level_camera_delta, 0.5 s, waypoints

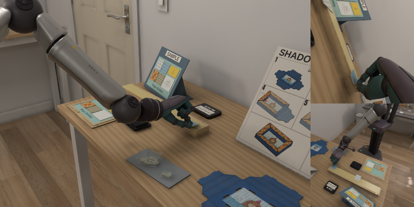R 94 488 888, 68 73 7, 39 -44 81, 0, tips 15 41 124, 17 52 126, 6 43 69, -10 40 62, -21 39 56. Base. Camera 533, -1 43 90, 100 2 0

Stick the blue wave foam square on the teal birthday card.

R493489513466510496500t503522490i504476488m500500494r499501496l500501496 B500500500
